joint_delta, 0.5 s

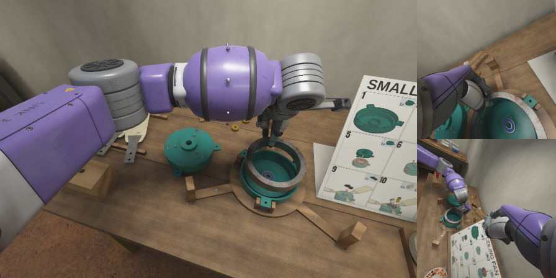R joints 120 57 -32 82 100 -115 -19, 461 -331 453, 1 1 -100, 61 79 1, 0, tips 33 78 94, 28 106 124, 6 40 64, -10 38 58. L joints 103 14 -83 91 49 -94 90, 540 -29 101, -16 -5 -99, -95 -26 17, 5, tips 15 -35 124, 24 -54 125, 6 -55 125, -10 -43 56. Torso joints 411. Base. Head 17 49. Camera 168 22 489, 63 19 -75, 29 -96 0

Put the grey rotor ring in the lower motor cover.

R501500500500501499501500t500500501i501503497m500500500r500500500 L498499497494507508499495t510449464i493526486m499522487r500500500 B500500500
